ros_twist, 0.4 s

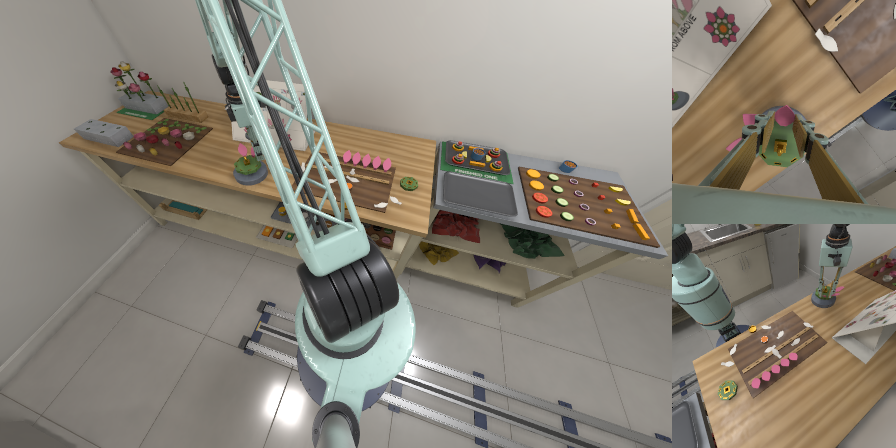R 600 -564 107, 2 -2 -100, -67 75 -3, 37. Base. Camera 2 141 745, 18 -55 -81, -95 -31 0

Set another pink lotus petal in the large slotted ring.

twist: {linear: {x: 0.000, y: 0.000, z: 0.000}, angular: {x: 0.00, y: 0.00, z: 0.00}}
gripper: {position: 0.052}
cmd_vel: {linear: {x: 0.000, y: 0.000}, angular: {z: 0.000}}
